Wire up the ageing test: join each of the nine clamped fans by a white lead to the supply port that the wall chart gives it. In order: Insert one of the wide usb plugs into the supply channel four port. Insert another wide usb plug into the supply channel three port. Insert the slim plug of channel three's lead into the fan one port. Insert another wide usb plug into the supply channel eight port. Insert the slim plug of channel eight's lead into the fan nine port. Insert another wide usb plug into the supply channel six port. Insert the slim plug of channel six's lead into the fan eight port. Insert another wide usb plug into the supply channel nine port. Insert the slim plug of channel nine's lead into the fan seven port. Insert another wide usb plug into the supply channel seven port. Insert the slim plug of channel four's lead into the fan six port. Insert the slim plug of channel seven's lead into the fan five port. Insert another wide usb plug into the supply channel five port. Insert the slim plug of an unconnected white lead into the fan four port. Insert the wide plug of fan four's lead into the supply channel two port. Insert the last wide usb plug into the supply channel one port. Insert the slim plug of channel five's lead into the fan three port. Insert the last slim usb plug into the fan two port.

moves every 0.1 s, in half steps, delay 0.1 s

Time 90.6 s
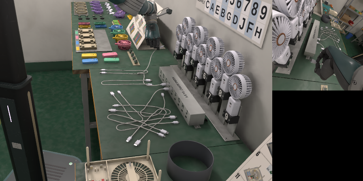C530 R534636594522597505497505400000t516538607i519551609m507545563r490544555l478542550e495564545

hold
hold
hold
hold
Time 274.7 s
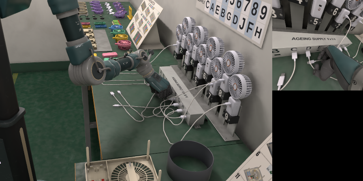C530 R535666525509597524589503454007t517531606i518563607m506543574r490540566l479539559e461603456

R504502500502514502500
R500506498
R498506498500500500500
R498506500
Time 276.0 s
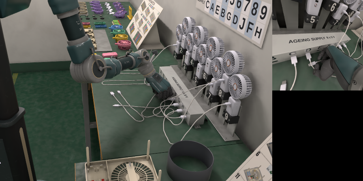C530 R536667525509597524585505447007t518532606i518563607m506543574r490540566l479539559e462603460

R495506494500478498500
R491504493500472498500
R487506493498470498500t499499500
R485506493496470496500t498499500
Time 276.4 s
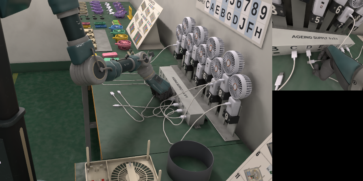C530 R535668524506597524593503463007t519532607i518563607m506543574r490540566l479539559e463602454

R484504495498470496500
R486504497498472496500t497498501i499500501
R488504497498476496500
R490504495498486498500i500499501
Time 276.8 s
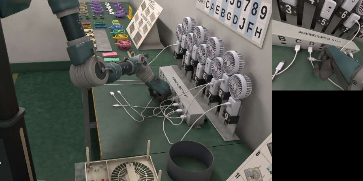C530 R533668523505597524598499482006t518532606i518563608m506543574r490540566l479539559e464600447

R492506495500494500500
R494506498t498497501
hold
Rt499498501i500499500
R496504502t499499501
R498504506e508500505
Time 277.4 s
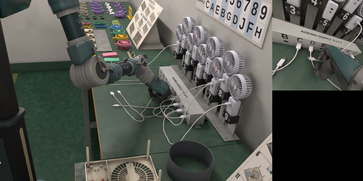C530 R533668523504597524599499487006t517532606i518563608m506543574r490540566l479539559e465599445

R499504508e509500507
R499506508
Rt501498502
Rt502501501i500497500
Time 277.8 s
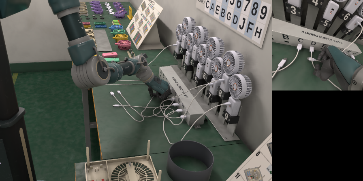C530 R533668524504597524599499487006t515532606i518562608m506543574r490540566l479539559e466599445

Rt502504501i500495500
hold
Ri501495500
Rt502503500i501495500
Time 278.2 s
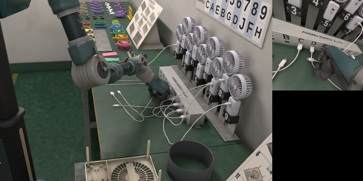C530 R533668525504597524599499487002t516534606i518558608m506543574r490540566l479539559e466599445

Ri500495500
Rt501502501i500495500
Rt500503501i500496500
Ri501496499
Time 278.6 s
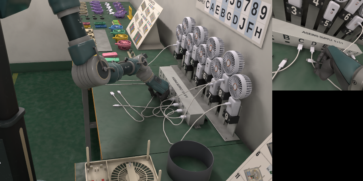C530 R533668525504597524599499487000t518537606i519553608m506543574r490540566l479539559e466599446

Rt500504501i501496499
R498506500t500504500
Rt501508496i501492495m500500498r500500499l500500499
Rt502517489i503484487m500500497r500500497l500500497
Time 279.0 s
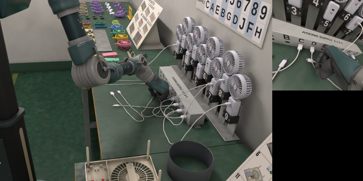C530 R533668525504597524599499487000t518538607i520551609m506543574r490540566l479539559e466599446

Rt503523483i504478481m500500497l501500497
Rm500500497r500500497
Rm500500497r500500497l501501498
Ri505479482m500500497l501501498
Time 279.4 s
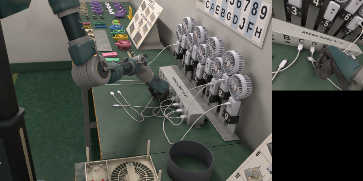C530 R533668525504597524599499487000t518539606i520550607m506543571r490540563l479539556e466599446

Rm500500497r500500497l500500498
Rt503523484m500500497l500500498
Rt503521485i505480483m500500497r500501497l500500498
R497504494t502517489i504483487m500500497l500501498
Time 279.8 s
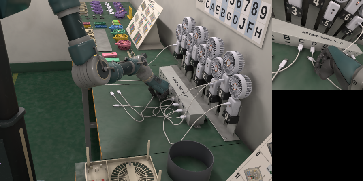C530 R533668525504597524599499487000t518539606i519551608m506544567r490540560l479540554e466599446

R497502490t502515491i503485490r500501498
R495502484t502513492i503487491m500501498l500501499
R494502479t501512493i502488492r499501499l500501499
R494502479t501511494i502489493m500501499
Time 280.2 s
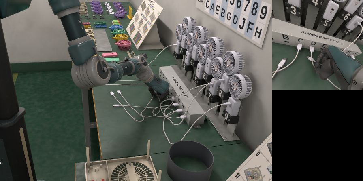C530 R533668524504597524599499487000t518539606i519551608m506544564r490541557l478541552e466599444

R496502482t501510494i502490493r500501499
R495504484t501510495r500501499
R495504488t501509495i502491494
hold
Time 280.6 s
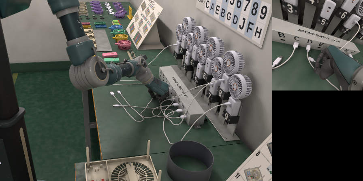C530 R532668520504597524599499487000t518539606i519551608m506545563r490542556l478542551e465598441

Ri502491494r500501500
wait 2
R498502496t501507496i502493495m500500501
Rt500502498i500500498m500500502r500498504l501498502
R500502498t500495501i499508500m500499506r500497508l500499505
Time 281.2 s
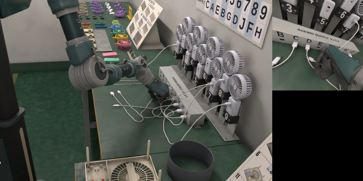C530 R532668520504597524599499487000t518538606i519551608m506545563r490543556l478542551e465598441

R500500500t500493502i499511500m500499510r500499505l500499505
R502498504t500492502i499511501r500500503l500499503
R503500510i499507500m500500505r500500503l500500502
R503500514t500495500i500502500r500499505l500500502
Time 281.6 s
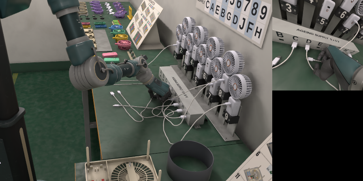C530 R533668520504597524599499487005t518533606i518562608m507544573r490541563l478540556e465598441

R503502514i500499500
R501502510r499500503l501499502
R499502508t500500501
Rt501504499i501496498m500500499r500501498
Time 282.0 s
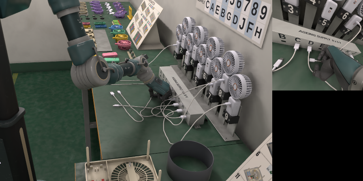C530 R534668522504597524599499487009t517530606i518562608m507543574r490540568l479539559e466599444

Rt501509497i501492496m500500497r500500497l500500498
Rt502512496i502489495r500500497l501500497
Rt500499502i499504502m500500502r500500501l500500501
Rt500494504m500500502r500500501l500500502
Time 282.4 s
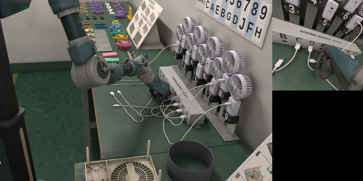C530 R533668523504597524599499487000t518538603i520554604m507543571r490540565l479539557e466599444

Rt500492504m500500502
Rt500493503
hold
Rt500495502
